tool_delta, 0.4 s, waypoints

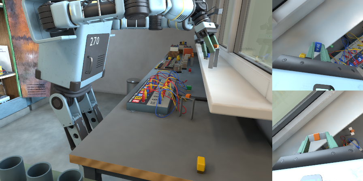R 348 85 848, 38 85 -37, -69 -1 -72, 51. L 411 140 1092, 17 92 -34, -91 1 -42, 19. Base. Camera 347, 1 32 95, 100 -2 0

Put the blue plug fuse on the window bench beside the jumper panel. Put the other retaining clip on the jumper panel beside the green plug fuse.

R428449439510500483496 L411555459500500500496 B500500500
